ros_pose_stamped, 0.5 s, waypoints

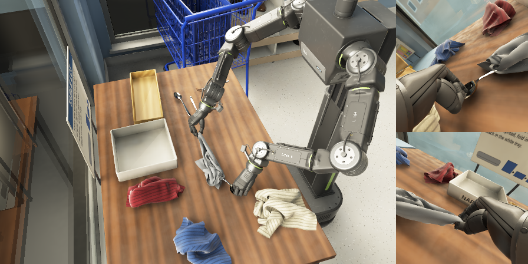R 590 -2 855, -1 34 -94, 100 9 2, 0, tips 13 33 105, 18 43 106, 3 39 106, -11 38 102, -23 40 92. L 508 285 813, 13 -2 -99, -81 -58 -9, 0, tips 17 -37 67, 14 -41 105, 5 -36 62, -9 -34 55, -19 -33 50. Base. Camera 789 919 1906, -14 -66 -74, -97 24 -3
right_pose: {position: {x: 0.5904, y: -0.0023, z: 0.8553}, orientation: {x: -0.665, y: -0.727, z: -0.123, w: 0.122}}
right_gripper: {position: 0.0000}
right_thumb: {thumb_x: 0.0131, thumb_y: 0.0330, thumb_z: 0.1049}
right_index: {index_x: 0.0181, index_y: 0.0427, index_z: 0.1057}
right_middle: {middle_x: 0.0030, middle_y: 0.0392, middle_z: 0.1063}
right_ring: {ring_x: -0.0107, ring_y: 0.0384, ring_z: 0.1024}
right_little: {little_x: -0.0234, little_y: 0.0399, little_z: 0.0920}
left_pose: {position: {x: 0.5083, y: 0.2846, z: 0.8126}, orientation: {x: -0.886, y: 0.459, z: -0.061, w: 0.018}}
left_gripper: {position: 0.0000}
left_thumb: {thumb_x: 0.0173, thumb_y: -0.0367, thumb_z: 0.0675}
left_index: {index_x: 0.0144, index_y: -0.0407, index_z: 0.1047}
left_middle: {middle_x: 0.0053, middle_y: -0.0364, middle_z: 0.0624}
left_ring: {ring_x: -0.0086, ring_y: -0.0341, ring_z: 0.0554}
left_little: {little_x: -0.0188, little_y: -0.0329, little_z: 0.0498}
base: {forward: 0.0000, left: 0.0000, turn_left: 0.000}

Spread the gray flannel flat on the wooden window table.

right_pose: {position: {x: 0.5916, y: -0.0405, z: 0.8684}, orientation: {x: -0.665, y: -0.726, z: -0.123, w: 0.123}}
right_thumb: {thumb_x: 0.0182, thumb_y: 0.0696, thumb_z: 0.0829}
right_index: {index_x: 0.0152, index_y: 0.0222, index_z: 0.0950}
right_middle: {middle_x: 0.0045, middle_y: 0.0281, middle_z: 0.0994}
right_ring: {ring_x: -0.0107, ring_y: 0.0388, ring_z: 0.1024}
left_pose: {position: {x: 0.5069, y: 0.2852, z: 0.8067}, orientation: {x: -0.887, y: 0.458, z: -0.058, w: 0.016}}
left_thumb: {thumb_x: 0.0173, thumb_y: -0.0368, thumb_z: 0.0673}
left_index: {index_x: 0.0137, index_y: -0.0459, index_z: 0.1062}
left_ring: {ring_x: -0.0086, ring_y: -0.0341, ring_z: 0.0553}
left_little: {little_x: -0.0183, little_y: -0.0332, little_z: 0.0503}
base: {forward: 0.0000, left: -0.0001, turn_left: 0.000}
